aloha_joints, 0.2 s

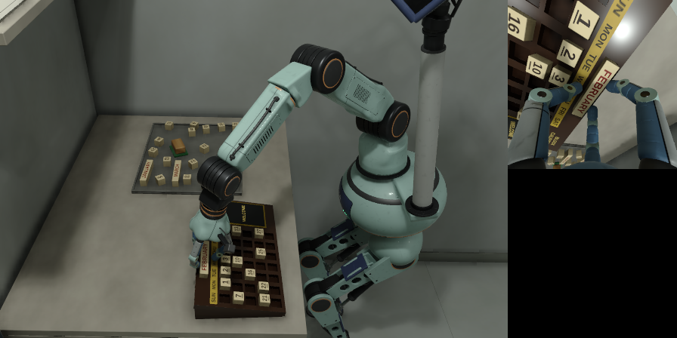R joints -38 37 78 -17 51 49, 486 357 71, 17 -3 -99, 99 -2 17, 43, tips 0 -26 146, 27 16 146, -27 16 147. Torso joints 198. Base. Camera 443 1186 960, -7 -80 -60, -100 7 2
[-0.670, 0.651, 1.358, -0.305, 0.892, 0.862, 0.31, 0.000, -0.026, 0.146, 0.027, 0.016, 0.146, -0.027, 0.016, 0.147, 0.198, 0.000, 0.000, 0.000]

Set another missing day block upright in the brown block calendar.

[-0.670, 0.651, 1.358, -0.305, 0.892, 0.861, 0.32, 0.000, -0.029, 0.147, 0.027, 0.016, 0.146, -0.028, 0.016, 0.146, 0.198, 0.000, 0.000, 0.000]
